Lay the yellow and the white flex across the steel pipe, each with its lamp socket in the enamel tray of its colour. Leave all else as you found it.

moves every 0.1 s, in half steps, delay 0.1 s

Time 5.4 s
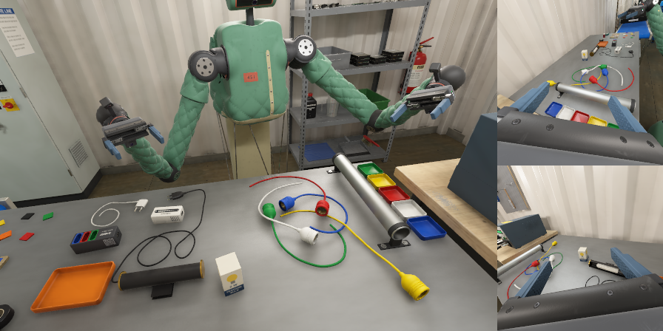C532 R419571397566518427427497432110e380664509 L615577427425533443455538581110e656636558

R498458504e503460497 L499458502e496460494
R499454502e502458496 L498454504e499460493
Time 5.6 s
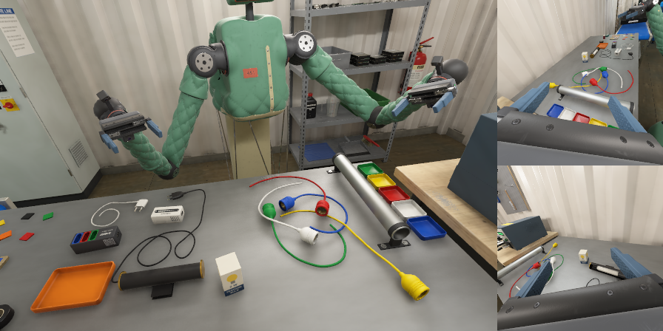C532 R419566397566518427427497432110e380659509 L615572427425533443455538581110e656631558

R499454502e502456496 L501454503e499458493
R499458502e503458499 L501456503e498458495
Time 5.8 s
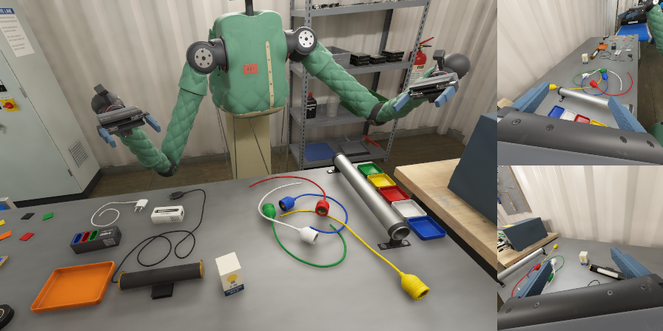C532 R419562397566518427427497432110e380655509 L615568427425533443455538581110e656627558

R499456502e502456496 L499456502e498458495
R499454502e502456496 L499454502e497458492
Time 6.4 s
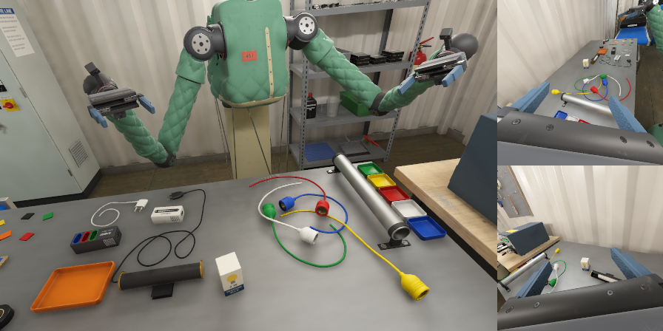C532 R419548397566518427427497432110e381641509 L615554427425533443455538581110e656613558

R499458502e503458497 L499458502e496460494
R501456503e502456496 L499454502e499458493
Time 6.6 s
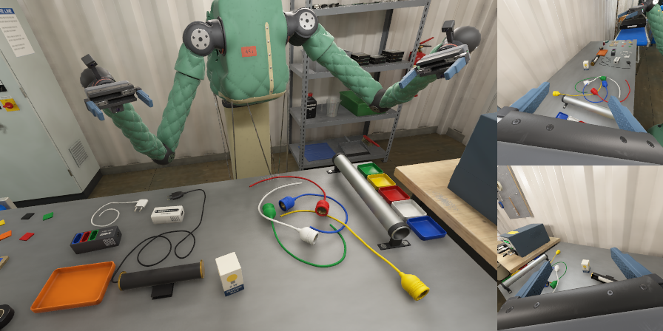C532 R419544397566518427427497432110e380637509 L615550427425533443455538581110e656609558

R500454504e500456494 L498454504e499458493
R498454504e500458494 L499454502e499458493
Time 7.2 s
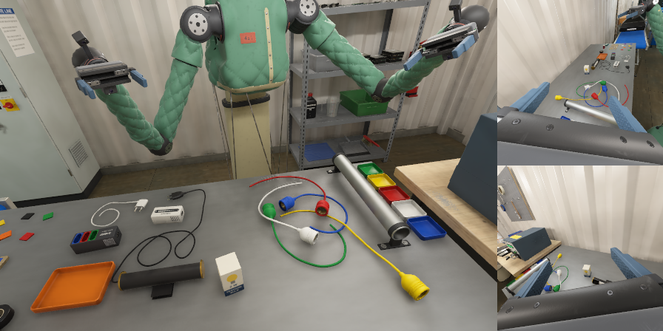C532 R419531397566518427427497432110e381624509 L615537427425533443455538581110e656596558

R498468504e507464503 L499468502e494466498
R498474504e506474500 L499474502e496474494
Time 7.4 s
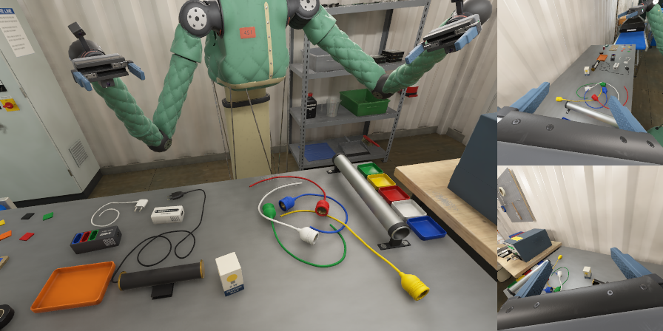C532 R419527397566518427427497432110e381619510 L615532427425533443455538581110e656591559

R499486502e503486497 L499486502e497486492
hold
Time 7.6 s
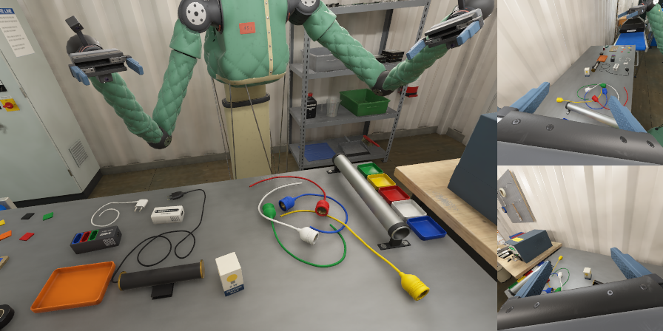C532 R419524397566518427427497432110e381616511 L615530427425533443455538581110e655588559

hold
hold
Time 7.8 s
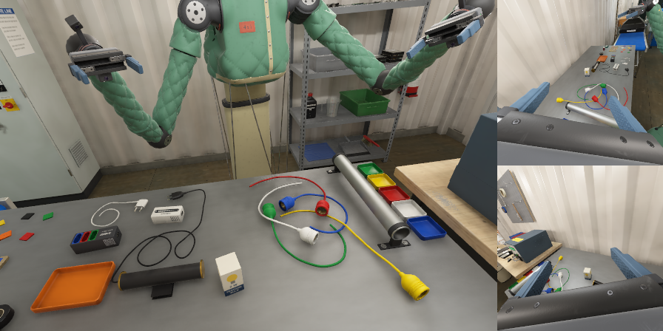C532 R419524397566518427427497432110e381615511 L615530427425533443455538581110e655588559

L498494504
hold
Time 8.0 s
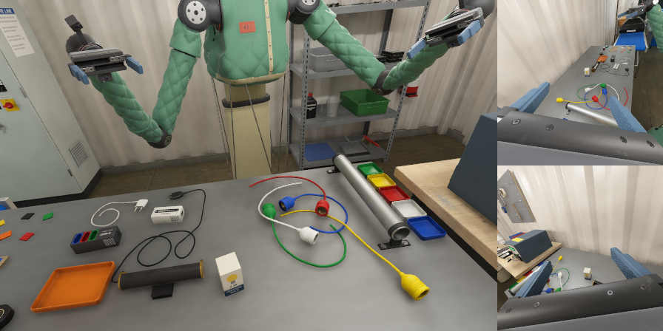C532 R419524396566518427427497432110e381616511 L615530427425533443455538581110e655588559

R506502502500500500460
R520516498502500501460
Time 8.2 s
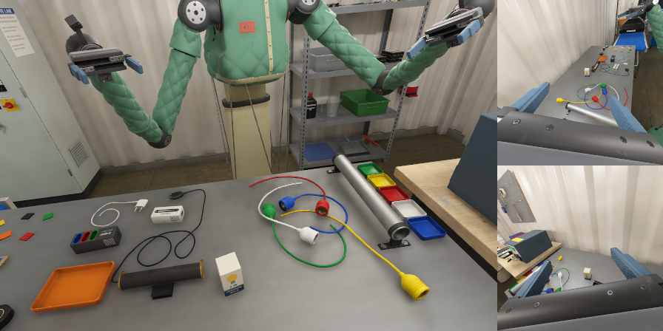C532 R419524397566518427427497432110e381615511 L615529427425533443455538581110e655588559

R540534493503500503460
R560550486505498504460
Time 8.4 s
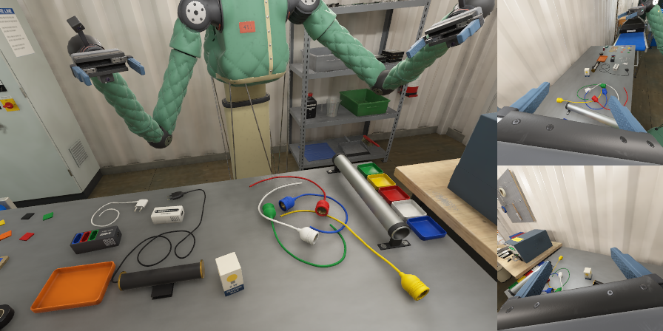C532 R421525396566518427427497432109e382616511 L615529427425533443455538581110e655588559

R572560484507498505461
R578566485508498508500e534516501
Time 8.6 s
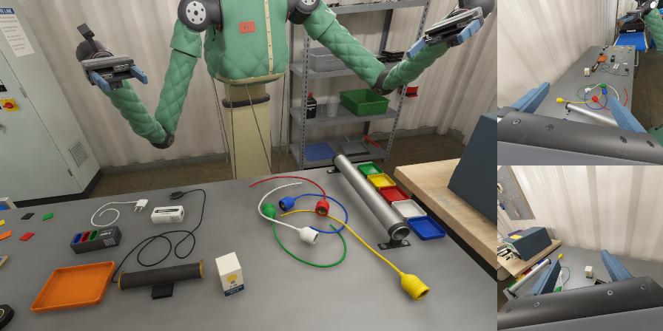C532 R427531394566520428427497432069e385618512 L615529427425533443455538581110e655588559

R580568485510498508500e538516498
R579570483510498508500e535512495
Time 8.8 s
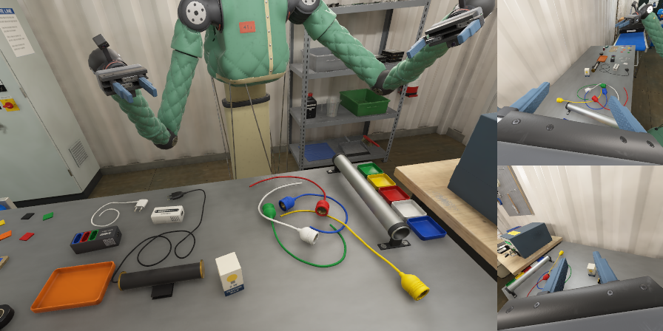C532 R435538392566524429428497431048e388619514 L615529427425533443455538581110e655588559

R577570482510496508500e531510493
R579572483511496509500e532510490
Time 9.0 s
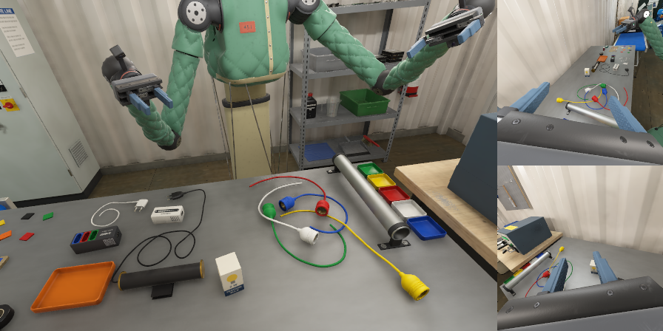C532 R443545390566529431428498431048e391621514 L615529427425533443455538581110e655588559

R576568484511498511500e534508486
R578570485511498511500e535508484
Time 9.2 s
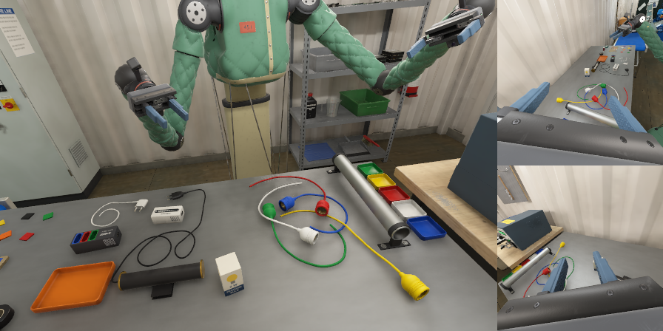C532 R452553388566533433429498429048e395622514 L615529427425533443455538581110e655588559

R576568484511496511500e535506482
R576568484511496511500e537506479
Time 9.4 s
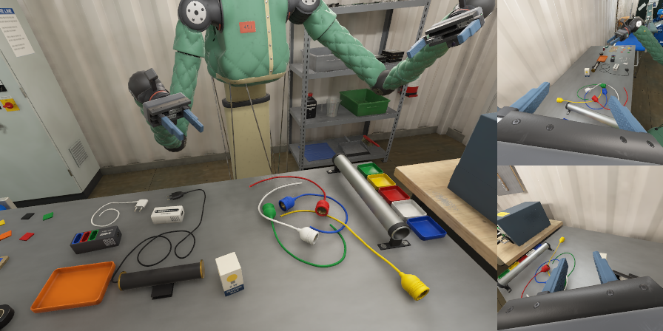C532 R460561386565539435430498429048e398623513 L615529427425533443455538581110e655588559

R576570484511496511500e540504477
R576570484511498509500
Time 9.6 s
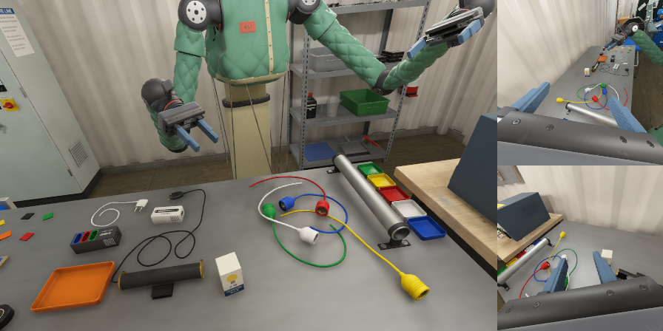C532 R469569384564544437431498428048e402624511 L615529427425533443455538581110e655588559

R574568483511498509500
R576570484512496512500
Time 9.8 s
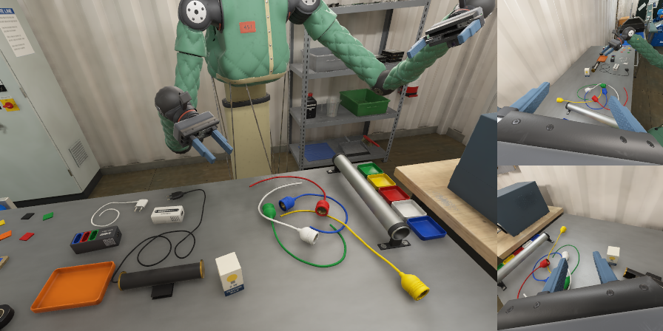C532 R477576382563549440432498427048e406625510 L615529427425533443455538581110e655588559

R576568484511496511500e547502470
R573568485511498511500e554504475
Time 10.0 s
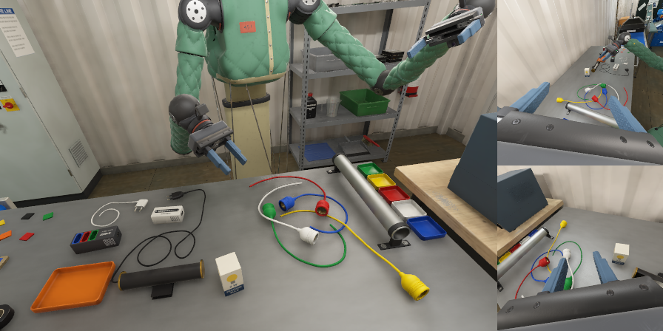C532 R486584380562554443433499426048e410625507 L615529427425533443455538581110e655588559

R576568484509498510500e555502473
R579566483509498510500e553498470
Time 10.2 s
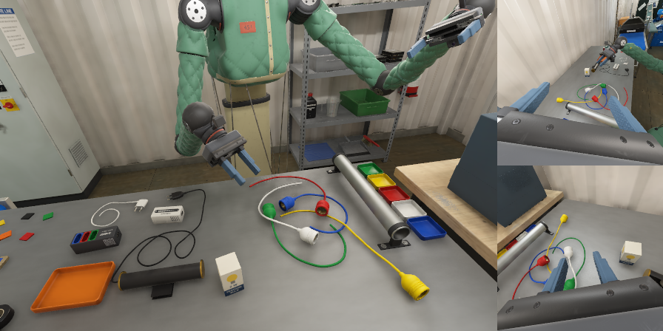C532 R494592378560558446433499425048e415626506 L615529427425533443455538581110e655588559

R576566484510498508500e553496470
R579564483510498508500e558496470
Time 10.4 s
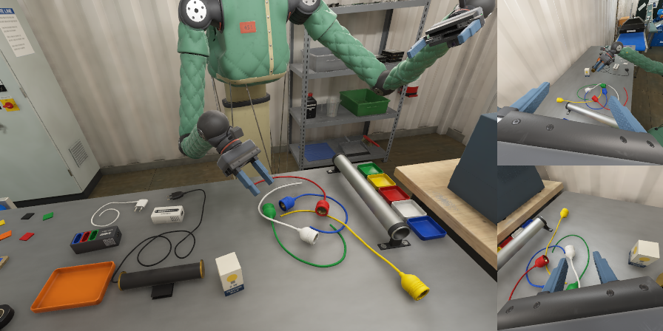C532 R502599376558563448434499425048e420626503 L615529427425533443455538581110e655588559

R576562484508498508500e560496471
R572554484506498507500e557494472
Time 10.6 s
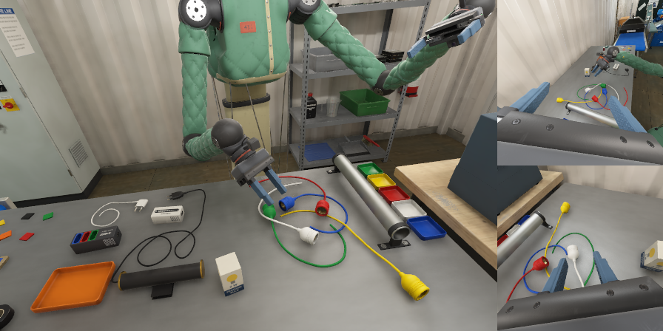C532 R511607374557566451435500424048e425625501 L615529427425533443455538581110e655588559

R562548487506498507500e552492474
R552538489504498506500
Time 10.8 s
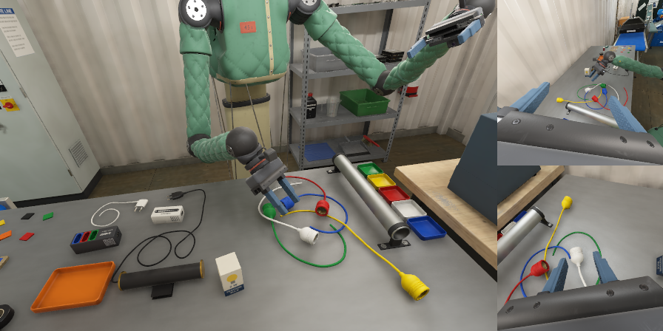C532 R519613372555569453435500424048e431625499 L615529427425533443455538581110e655588559

R541528491
R526518494502500501500
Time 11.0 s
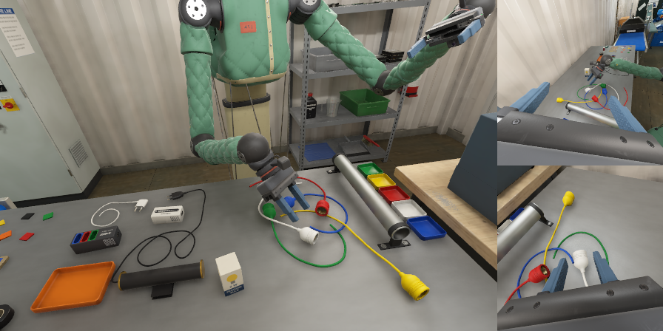C532 R525618370554571455436500423048e435625497 L615529427425533443455538581110e655588559

R514508497502500501500
R504502500
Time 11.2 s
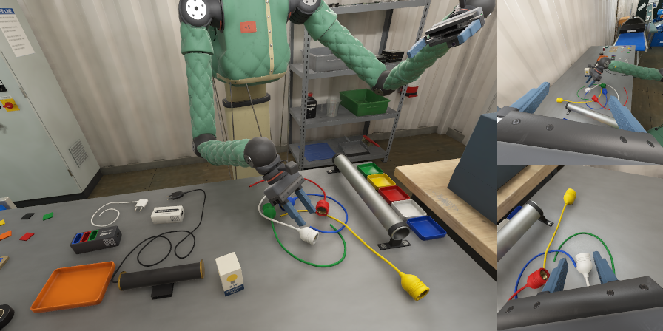C532 R529620369554572455436500423048e437624496 L615529427425533443455538581110e655588559

hold
hold
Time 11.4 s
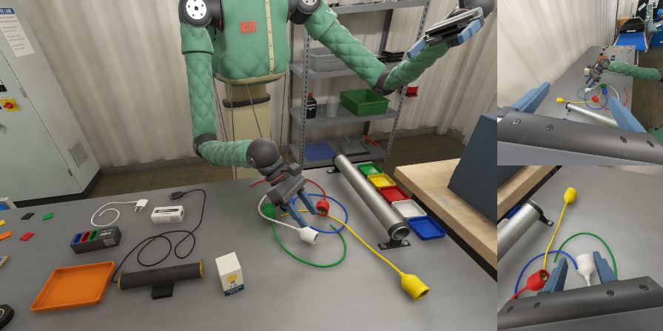C532 R530621369553572456436500423048e438624495 L615529427425533443455538581110e655588559

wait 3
R495494502
hold
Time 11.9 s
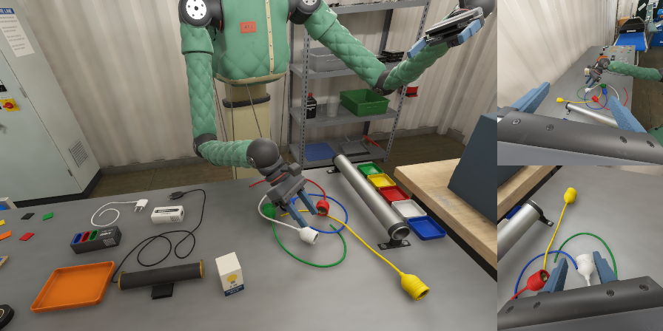C532 R530621369553572456436500423048e438624495 L615529427425533443455538581110e655588559

hold
hold
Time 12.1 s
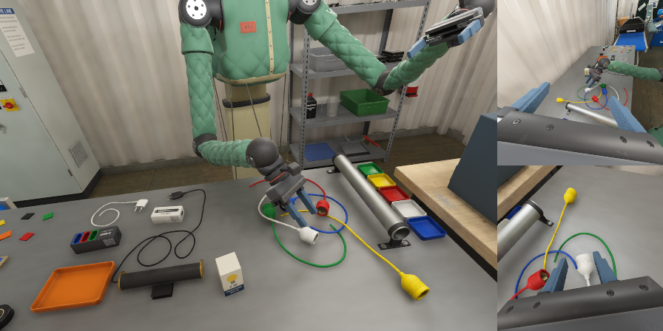C532 R529620369553572456436500423048e438624495 L615529427425533443455538581110e655588559

R511514489
R522532479
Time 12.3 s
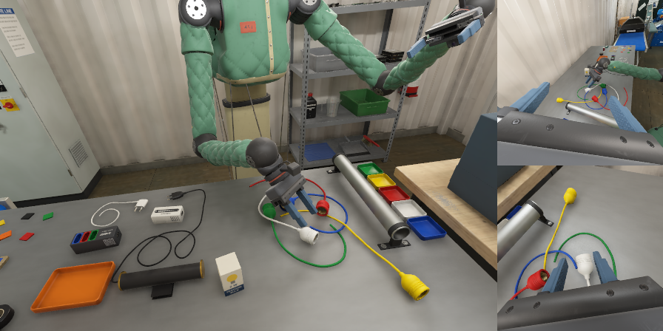C532 R529621369553572456436500423048e438624495 L615529427425533443455538581110e655588559

R525542476500498500500e531492483
R521542476
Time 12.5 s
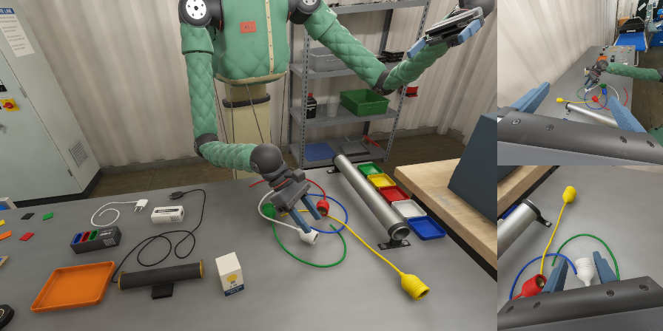C532 R532625366553572456436500423048e439624494 L615529427425533443455538581110e655588559

R516538483
R508532492
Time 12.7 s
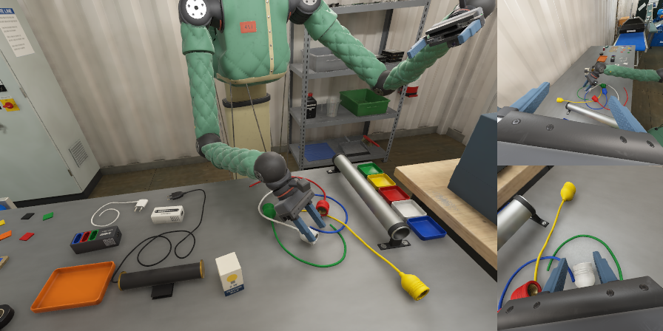C532 R535630364554572456437500422048e442623493 L615529427425533443455538581110e655588559

R499526502
R491518505
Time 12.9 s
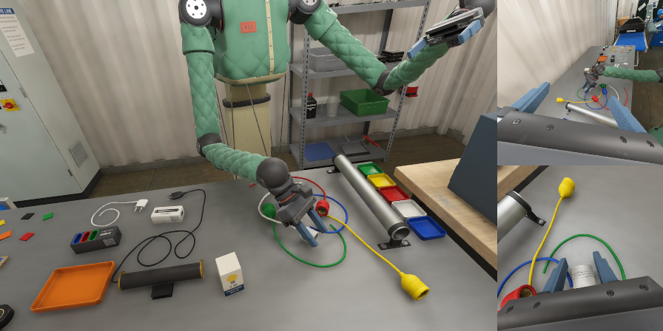C532 R536634363554572456437500422048e442623493 L615529427425533443455538581110e655588559

R485508511
R481502514
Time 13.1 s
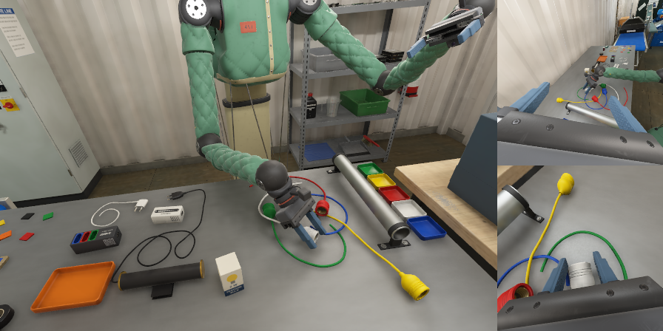C532 R535635364554572456437500422048e442623494 L615529427425533443455538581110e655588559

R481498514
R485498511
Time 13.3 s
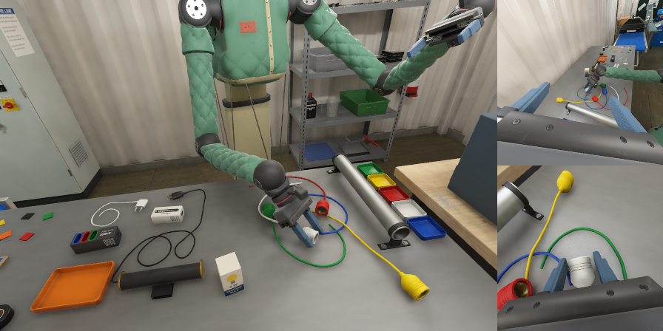C532 R533636365554572456437500423048e440624495 L615529427425533443455538581110e655588559

R491496507
hold
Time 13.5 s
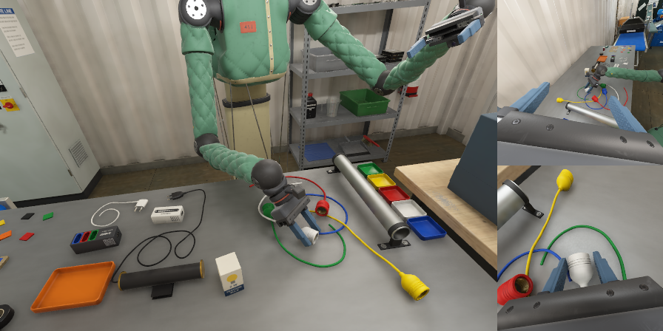C532 R532636366554572456437500423048e439624496 L615529427425533443455538581110e655588559

hold
R497498501
R497498501500500500482
hold
